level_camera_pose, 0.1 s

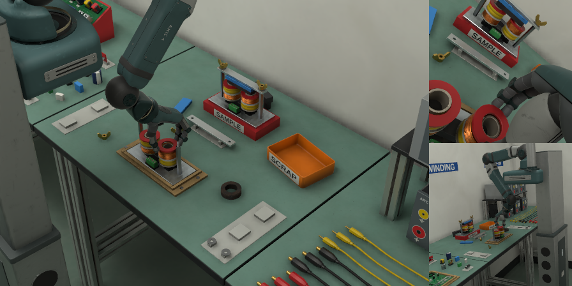R -125 1043 1304, -1 100 1, 85 0 52, 46, tips 16 15 124, 24 77 125, 7 76 126. Base. Camera 1136, 0 62 78, 100 1 0
R469761576499600501585500552046t500500500i500500500m500500500 B500500500

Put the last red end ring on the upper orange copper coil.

R469762576499600501585500552031t501514498i499493499m500493499
